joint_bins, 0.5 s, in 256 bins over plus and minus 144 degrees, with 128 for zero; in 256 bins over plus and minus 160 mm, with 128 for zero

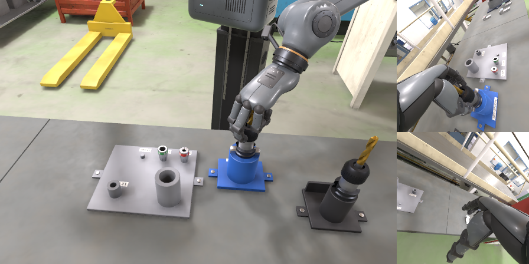R joints 61 72 -21 99 -108 96 -148, 560 -230 344, 0 0 -100, 100 0 0, 96, tips 17 -13 122, 29 106 124, 6 107 125, -18 107 121. L joints 109 96 -120 123 80 -34 32, 570 289 154, 0 0 -100, -94 35 0, 43, tips 17 -17 124, 26 -77 125, 6 -77 125, -13 -40 66. Torso joints 671. Base. Camera 1011 411 519, -66 -37 -65, -50 87 2

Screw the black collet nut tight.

128 128 128 128 128 128 128 255 128 128 128 128 128 128 128 128 128 128 128 128 125 120 132 131 111 100 185 114 128 128 128 128 128 128 128 128 128 128 128 128 128 128 128 128
